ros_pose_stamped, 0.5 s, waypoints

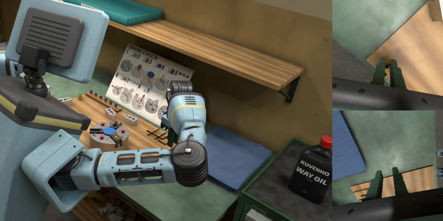R 480 -301 162, 0 -1 -100, -100 3 0, 22. L 332 357 41, -1 -1 -100, 58 -82 0, 11. Base. Camera -377 -901 893, 69 52 -50, 65 -75 11
right_pose: {position: {x: 0.4797, y: -0.3010, z: 0.1616}, orientation: {x: 0.696, y: -0.718, z: 0.003, w: 0.003}}
right_gripper: {position: 0.0215}
left_pose: {position: {x: 0.3324, y: 0.3573, z: 0.0415}, orientation: {x: 0.953, y: 0.304, z: -0.003, w: 0.002}}
left_gripper: {position: 0.0114}
base: {forward: 0.0000, left: 0.0000, turn_left: 0.000}

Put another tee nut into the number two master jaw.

right_pose: {position: {x: 0.4798, y: -0.3012, z: 0.1616}, orientation: {x: 0.696, y: -0.718, z: 0.003, w: 0.003}}
left_pose: {position: {x: 0.3951, y: 0.2618, z: 0.0789}, orientation: {x: 0.965, y: 0.263, z: -0.003, w: 0.001}}
left_gripper: {position: 0.0000}
base: {forward: -0.0001, left: 0.0001, turn_left: 0.000}
